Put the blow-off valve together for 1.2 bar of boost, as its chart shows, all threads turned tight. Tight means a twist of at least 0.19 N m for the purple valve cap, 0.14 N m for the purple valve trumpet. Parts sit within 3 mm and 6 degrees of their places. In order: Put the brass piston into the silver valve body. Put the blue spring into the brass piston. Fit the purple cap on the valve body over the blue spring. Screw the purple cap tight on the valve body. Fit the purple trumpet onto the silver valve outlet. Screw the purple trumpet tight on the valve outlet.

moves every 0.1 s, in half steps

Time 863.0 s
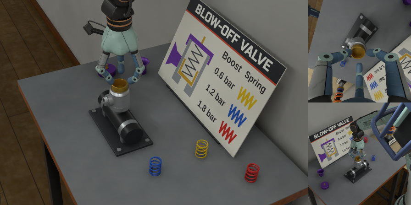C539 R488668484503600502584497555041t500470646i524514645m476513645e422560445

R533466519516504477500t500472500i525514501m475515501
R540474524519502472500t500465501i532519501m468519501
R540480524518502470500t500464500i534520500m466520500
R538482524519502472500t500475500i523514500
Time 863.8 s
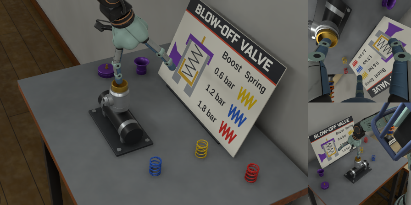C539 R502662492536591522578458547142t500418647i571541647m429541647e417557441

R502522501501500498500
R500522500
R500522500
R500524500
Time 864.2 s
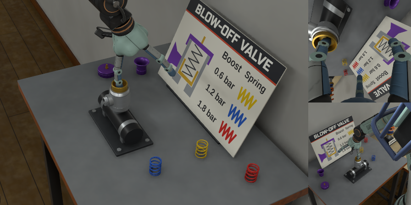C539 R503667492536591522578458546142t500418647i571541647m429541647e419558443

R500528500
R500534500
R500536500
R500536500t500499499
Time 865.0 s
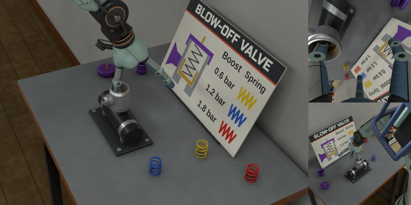C539 R502675492535591521578459547142t500419646i571541647m429541647e424561446

R500464500
R500440500
R500432500
R500442500
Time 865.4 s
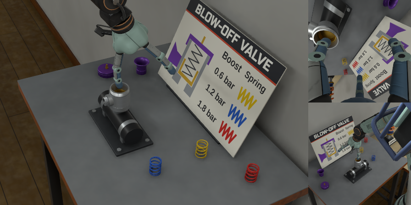C539 R502665492536591522578458546142t500418646i571541647m429541647e419558442

R500458500
R500478500
hold
hold
hold
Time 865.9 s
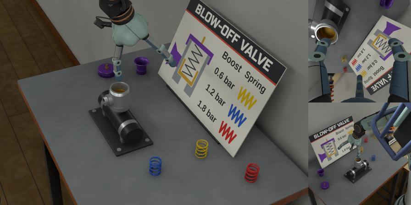C539 R502659492536591522578457546142t500418646i571541647m429541647e416557441

R502504479496492499500t500513500i490494500m510494500
R503508453489484499500
R505518434485478498500t500511500i491494499m509495499
R506530423482474497500t500507500i491494499m508495499
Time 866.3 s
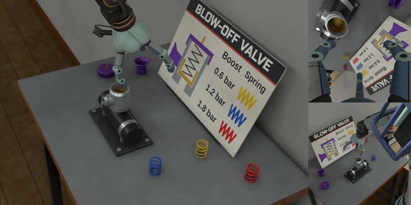C539 R503660486535591520573460555126t500430647i561536647m439536647e416556439

R507538419482472497500t500505500i490494500m509494500
R507542419480472497500t500505500i489494500m510494500
R506546421480472496500t500506500i489494500m510494500
R505550424480470496500t500507500i489494500m510494500
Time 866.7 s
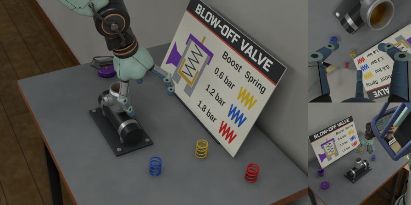C539 R504670466534593514557468576101t500438647i548528646m451528647e419557437

R505552426480470497500t500508500i489494500m510494500
R507554425480472497500t500508500i489494500m510494500
R506552429480472497500t500509500i490494500m511494500
R505548438482474497500t500509500i496497500m510495500
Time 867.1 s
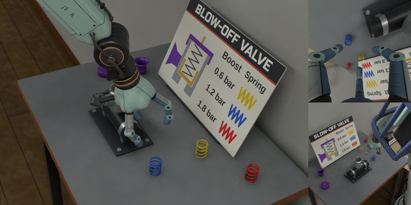C539 R506681450533594509538478590075t500448647i535521646m463521647e426559436

R502540451486480496500t500510500i496497500m505498500
R502528466491486497500t500512500i497498500m504498500
R501516481494494500500t500505500i499500500m501499500
Rt500506498i490494497m511493497
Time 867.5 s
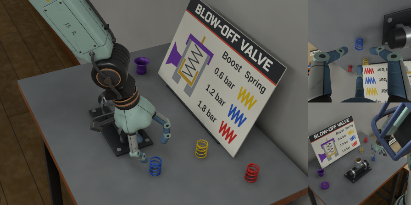C539 R506688442534594505527485595059t500460647i532518647m469518647e430561435

Rt500505500i498499500m501499500
Rt500508499i491495498m509495498
R501502502501500502500t500502501i503502501m496503501
R509508503498500509500
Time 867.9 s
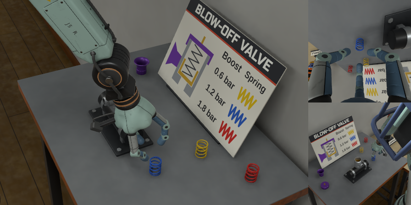C539 R506688442534594505527485595046t500466646i526515645m475514646e431562435

R518516503497500518500
R524526503496500528500
R524534503495500533500m499500500
R520538503495500533500
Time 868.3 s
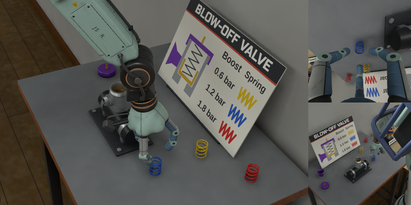C539 R510692443519598503529492595053t500465647i530517646m470518646e441568436

R513536500496500528500
R506534500497500520500
R502530499498500509500
R500520500
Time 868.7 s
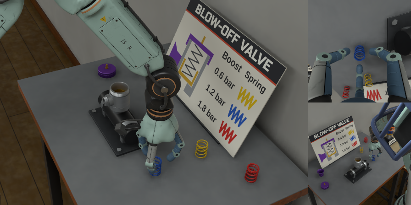C539 R512701443500600500530500595054t500465647i530517646m470517646e451576437

hold
hold
hold
Rt500512500i491495500m510494500
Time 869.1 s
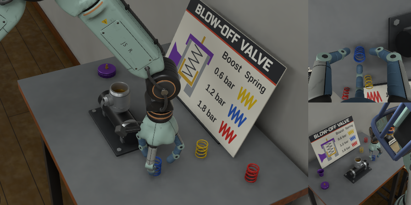C539 R512702443500600500530500595054t500465647i530517646m470517646e452576437

hold
Rt500512500i490494500m510494500
Ri496498500m505498500
Ri496498500m504498500
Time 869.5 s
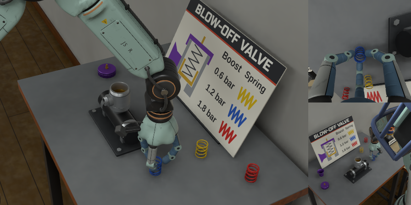C539 R512702443500600500530500595029t500479647i520512646m481511647e452576437

Rt500504499i496498499m504498499
Rt500510496i489493495m512493495
Rt500514493i484490491m517490490
R498486501t500511495i488493494m513492493
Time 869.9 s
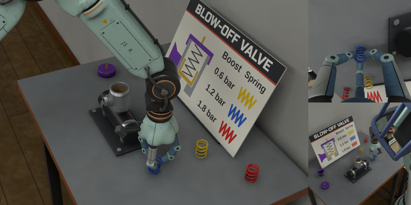C539 R512702443500600500530500595023t500482646i518510645m484510646e452576437

R499460502t500508497i491496496m509493495
R495432510t500507497m508494496
R487412520t500506497i492497497m508494496
R479406535m508494496
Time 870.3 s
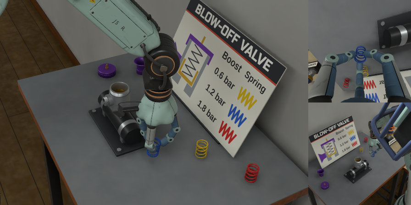C539 R510689445501600500530500595023t500481646i518510645m483510646e444570437

R470412548i493497497m507495496
R464422561m508494496
R458432571t500507497i491495496m509494495
R454442576t500508497m511493495
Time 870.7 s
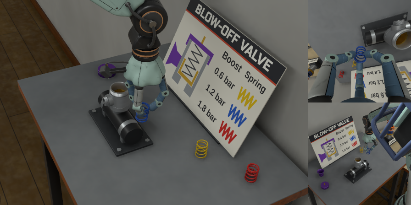C539 R501670460501600500530500595024t500481646i517510645m483510646e431562439

R452450579i490495495
R451460581
R451470581i490495496
R458482571
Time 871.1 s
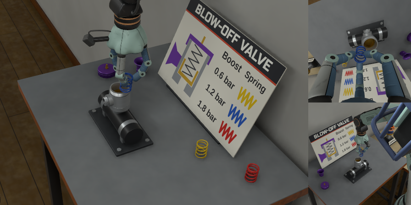C539 R491662477501600499530500595023t500481646i517510645m483510646e422559442

R468496553i492496496m509493495
R481504533
R491504513t500507497i493496497m508494496
R499502502t500506497
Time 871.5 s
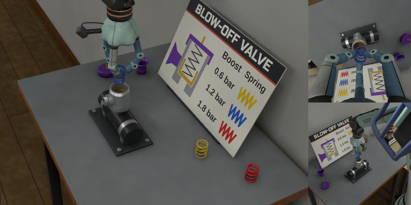C539 R487662483500600500530500595024t500481646i517510645m483510646e421559444

Rt500507497m509494496
Ri492496497
R500504500499500498500
R500510500495500491500
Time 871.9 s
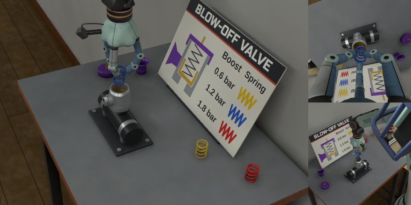C539 R487663483502600499530500595024t500481646i517510646m483510646e421559444

R498514499492500488500
R498514499492500488500
R500518500495500491500
R500522500
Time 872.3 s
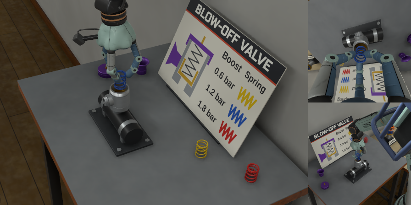C539 R487666483509599495530502595024t500481646i517510646m483510646e419559444

R500524500499500498500
R500524500
R500522500
R500522500
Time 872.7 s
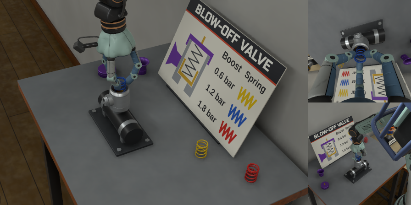C539 R487671483510599495530502595024t500481646i517510646m483510646e421560446

R500518500
hold
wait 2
R500500500t500505498i495497498m507496497
Rt500502499i498499499m502499499
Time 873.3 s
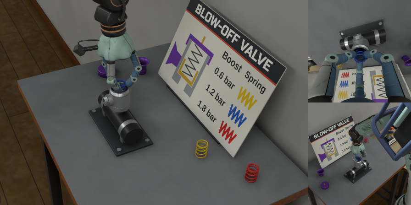C539 R487673483510599494530502595024t500481646i517510646m483510646e422560447

R500500500500498500500t500499500i501501500m499500500
R500498500t500497500i503502500m497501500
R500486500500500500500t500495500i505503500m496502500
R500474500t500481500i516509501m485509500
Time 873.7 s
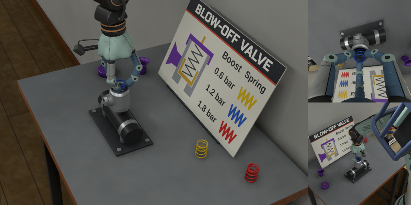C539 R487673483510599495529502596028t500479646i519511646m480511646e422560446

R500472500t500474500i522512501m479513500
R500478500t500479500
R500488500
R500496500i504502500
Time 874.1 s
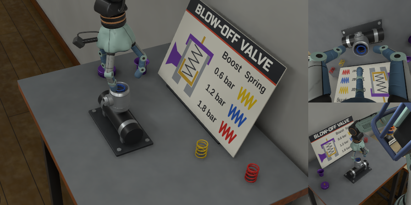C539 R487667483510599495529502596077t500453646i540523647m460523646e420559445

hold
hold
R493496525503494497500
R484496553507484496500
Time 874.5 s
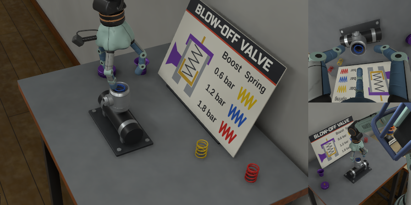C539 R487667485511599496528501596080t500452646i541524647m459524646e419559445

R477504578508476493500
R473514591510472491500
R472524596512468490500
R471534594512468492500
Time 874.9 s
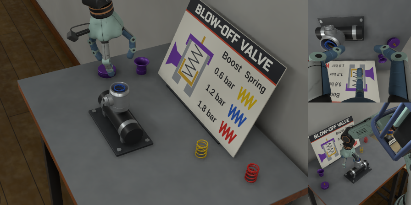C539 R481670506518598507504493600080t500452646i541524647m459524646e419560450

R473542593512468492500
R473544593514468490500
R475548591514468490500
R474552587514468490500
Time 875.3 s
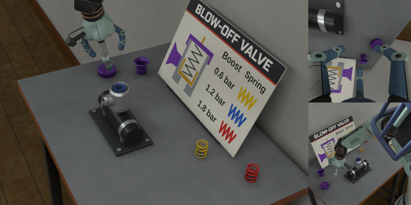C539 R475680527521596519480485597080t500452646i541524647m459524646e421564459

R477554584512470492500
R477552578512472492500
R483544561510476493500
R487530541507484496500
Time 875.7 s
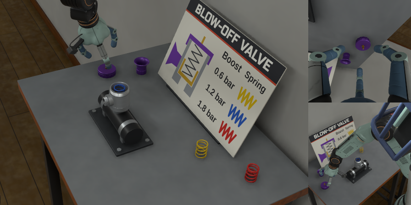C539 R471690542522593530461480590080t500452646i541524647m459524646e424571469

R494516521505492496500
hold
hold
hold
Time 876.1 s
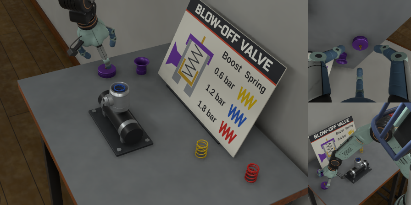C539 R470691544522592532459479589080t500452646i541524647m459524646e424572471

R507506508493500506500
R512512519486500510500
R514524525481500514500
R511534524475500516500
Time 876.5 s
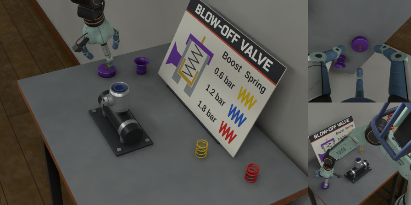C539 R472694547516596524460484590080t500452646i541524647m459524646e428577476

R509542518474500518500
R506542515474500518500
R505540509477500515500
R501536504483500511500
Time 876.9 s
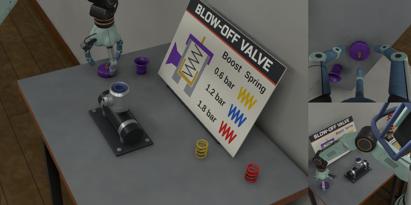C539 R473704549502600504461498592080t500452646i541524647m459524646e433590486

R501532502490500507500
R501528502495500504500
R500518500
hold
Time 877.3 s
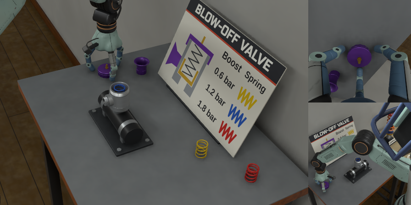C539 R473709549500600500461500592080t500452646i541524647m459524646e435596489

hold
R499498498t500506500i495497500m505497500
R499498496t500512500i489494500m510494500
Rt500512500m510494500
Rt500503500i496498499m504497500
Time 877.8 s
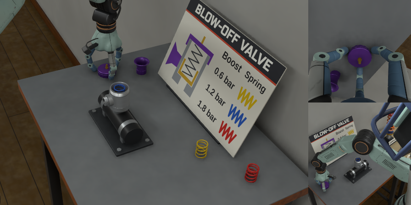C539 R473709549500600500461500592061t500462646i533519647m467520646e435596489

Rt500511497i485492495m515491496
Rt500520493i474485489m525485490
Rt500526490i469482484m531482484
R499496498500498500500t500524491i471483486m529484486
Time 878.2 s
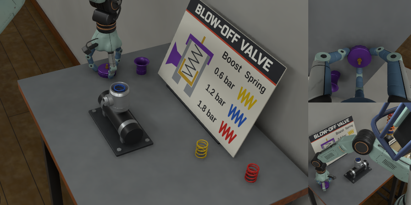C539 R473709549500600500461500592054t500465646i530517646m470516646e435596489

R501474498500494500500t500522493i473484488m527486488
R503448495500488500500t500520493i475485489m525487489
R505426482500478500500t500519494i476486490m524487490
R506418465500470500500t500518494i477486490m523487490
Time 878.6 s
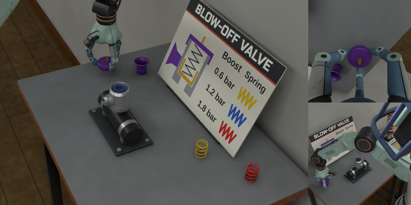C539 R473699547500600500453500588053t500465646i530518646m470517646e434590485

R511420447500466500500i477486491m522488491
R514428433500464500500t500517495i478487491
R516438427500464500500
R520444419500464500500m521488492
